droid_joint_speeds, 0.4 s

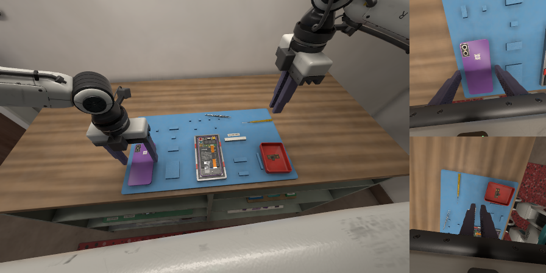R joints 93 53 -80 104 -85 102 -37, 447 -260 178, -1 0 -100, -100 3 1, 13. L joints 109 37 -123 115 96 -65 69, 399 166 47, -1 0 -100, -4 -100 0, 86. Torso joints 396. Base. Head -8 54. Camera 142 -9 495, 58 -8 -81, -13 -99 0

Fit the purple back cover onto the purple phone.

[0.00, 0.00, 0.00, 0.00, 0.00, 0.00, 0.00, 0.90, -0.08, -0.03, -0.04, -0.03, -0.08, 0.06, 0.03, 0.33, 0.002, 0.000, 0.000, 0.000, 0.00, 0.00]
